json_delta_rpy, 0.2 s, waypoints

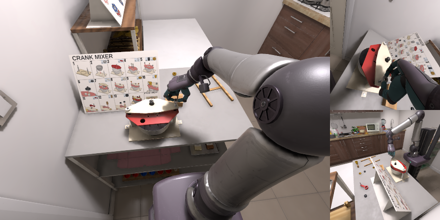R 427 50 166, 0 0 -100, 27 96 0, 6, tips 18 32 106, 18 61 108, 6 45 63, -10 43 56, -22 42 51. Base. Camera 16 145 633, 62 -7 -78, -11 -99 0

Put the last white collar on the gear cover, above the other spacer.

{"arm": {"position": {"x": -0.2, "y": -0.3, "z": -7.5}, "grip": 0.00, "thumb": {"thumb_x": -0.3, "thumb_y": 3.0, "thumb_z": -1.2}, "index": {"index_x": 0.9, "index_y": -5.6, "index_z": -2.5}, "middle": {"middle_x": 0.0, "middle_y": 0.1, "middle_z": 0.0}, "ring": {"ring_x": -0.1, "ring_y": 0.3, "ring_z": -0.2}, "little": {"little_x": 0.4, "little_y": 0.0, "little_z": 0.0}}}
